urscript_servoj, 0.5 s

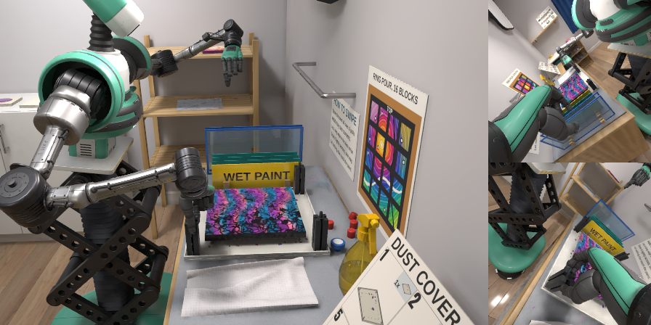R joints -19 55 30 115 100 -96 -79, 312 -359 105, 0 2 -100, -1 100 2, 24, tips 15 27 124, 24 66 125, 6 66 125, -10 43 56, -22 42 51. L joints 58 73 -29 104 130 -93 -59, 400 258 314, -2 -21 -98, 9 97 -21, 14, tips 15 -27 125, 15 -67 125, 6 -43 74, -10 -40 66, -21 -39 60. Torso joints 237. Base. Camera 415 -1202 613, 2 92 -39, 100 -3 -2
servoj([-0.3299, 0.9647, 0.5312, 2.0053, 1.7446, -1.6815, -1.3835]) # right
rq_move(191) # right
set_thumb([0.015, 0.027, 0.124]) # right
set_index([0.024, 0.066, 0.125]) # right
set_middle([0.006, 0.066, 0.125]) # right
set_ring([-0.010, 0.043, 0.056]) # right
set_little([-0.022, 0.042, 0.051]) # right
servoj([1.0088, 1.2673, -0.5000, 1.8200, 2.2626, -1.6156, -1.0351]) # left
rq_move(219) # left
set_thumb([0.015, -0.027, 0.125]) # left
set_index([0.015, -0.067, 0.125]) # left
set_middle([0.006, -0.043, 0.074]) # left
set_ring([-0.010, -0.040, 0.066]) # left
set_little([-0.021, -0.039, 0.060]) # left
set_torso([0.237])
set_base([0.000, 0.000, 0.0000])

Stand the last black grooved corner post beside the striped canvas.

servoj([-0.3273, 0.9632, 0.5203, 1.9990, 1.7382, -1.6757, -1.3903]) # right
rq_move(231) # right
set_thumb([0.017, 0.054, 0.114]) # right
set_index([0.022, 0.053, 0.121]) # right
set_middle([0.005, 0.053, 0.120]) # right
set_little([-0.021, 0.042, 0.052]) # right
servoj([1.0112, 1.2638, -0.5013, 1.8187, 2.2601, -1.6167, -1.0329]) # left
set_middle([0.006, -0.044, 0.073]) # left
set_little([-0.022, -0.039, 0.059]) # left
set_base([0.000, 0.000, 0.0001])
